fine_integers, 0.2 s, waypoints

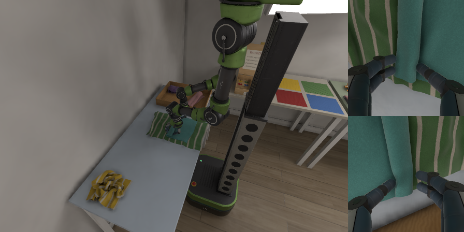R 396 -92 834, 37 0 -93, 93 0 37, 35, tips 0 -27 145, 12 25 146, -12 26 146. L 387 94 833, 37 0 -93, -93 0 -37, 35, tips 0 27 145, 12 -25 147, -12 -25 147. Base. Camera 53 902 1760, 27 -70 -66, -93 -36 0
39633,-9220,83438,20144,20132,3916,3510,0,-2669,14540,1151,2513,14627,-1151,2590,14642,38748,9364,83327,-20135,20175,-3906,3465,0,2654,14518,1152,-2506,14675,-1152,-2535,14661,0,0,0

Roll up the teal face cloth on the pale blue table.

40021,-9143,83569,20187,20185,3802,3505,0,-2660,14544,1151,2527,14622,-1151,2612,14640,39066,9318,83459,-20206,20237,-3841,3469,0,2660,14513,1151,-2520,14669,-1151,-2549,14655,0,-1,0
